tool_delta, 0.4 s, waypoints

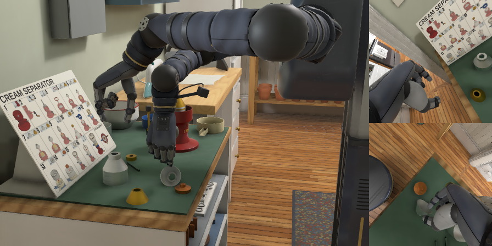R -37 435 1182, 7 88 47, -13 48 -87, 8, tips 15 30 125, 16 63 125, 7 44 74, -10 40 66, -21 39 60. L -158 269 1009, 0 100 0, 98 0 -22, 26, tips 15 -19 124, 15 -76 126, 6 -43 74, -10 -40 66, -22 -39 60. Base. Camera 517, 0 27 96, 100 0 0

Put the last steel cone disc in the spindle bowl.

R498497501500500500499t500500500i500500500m500500499r500501500l499500500 L504498499500500500499t500500500i500500500m500500500r500500499l500500500 B500500500
